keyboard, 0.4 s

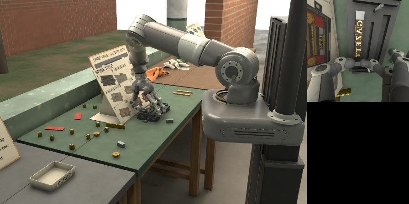R -45 630 1549, 10 99 -9, 90 -13 -41, 11, tips 0 -19 157, 30 96 176, 0 15 160, -30 98 175. Base. Camera 1462, 0 35 94, 100 0 0

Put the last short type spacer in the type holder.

> a1 f1 s4 j1 x11
